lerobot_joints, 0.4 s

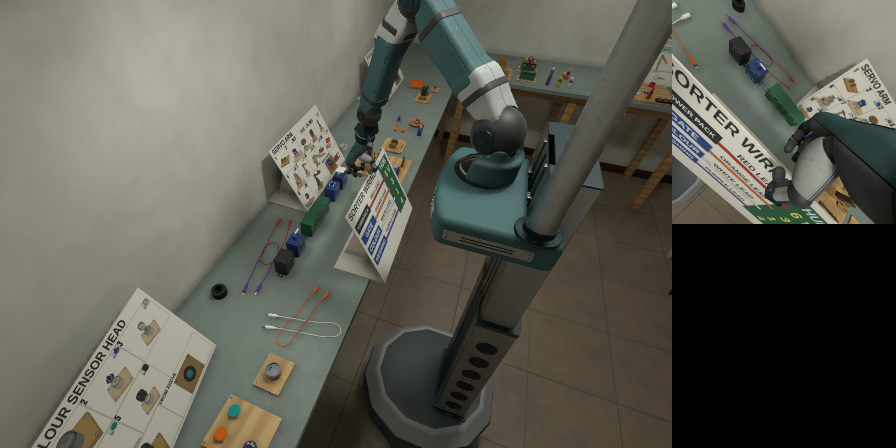R joints 29 45 118 8 -33, 409 -201 274, -49 -11 -87, 87 2 -49, 14, tips 17 26 106, 17 68 107, 6 43 76. Torso joints 943. Base. Camera 119 798 1043, 27 -67 -70, -93 -37 0
{"j1.pos": 29.1, "j2.pos": 45.0, "j3.pos": 118.4, "j4.pos": 7.9, "j5.pos": -33.5, "grip.pos": 15, "thumb_x.pos": 17.2, "thumb_y.pos": 26.1, "thumb_z.pos": 106.4, "index_x.pos": 17.2, "index_y.pos": 67.6, "index_z.pos": 107.4, "middle_x.pos": 6.2, "middle_y.pos": 42.9, "middle_z.pos": 75.7, "t1.pos": 943.4, "forward.pos": 0.0, "left.pos": 0.0, "turn_left.pos": 0.0}

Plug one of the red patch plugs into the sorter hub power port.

{"j1.pos": 28.5, "j2.pos": 43.8, "j3.pos": 118.1, "j4.pos": 9.4, "j5.pos": -33.4, "grip.pos": 15, "thumb_x.pos": 17.6, "thumb_y.pos": 26.2, "thumb_z.pos": 106.4, "index_x.pos": 16.8, "index_y.pos": 67.6, "index_z.pos": 107.4, "middle_x.pos": 6.2, "middle_y.pos": 43.9, "middle_z.pos": 74.5, "t1.pos": 943.4, "forward.pos": 0.0, "left.pos": 0.0, "turn_left.pos": 0.0}
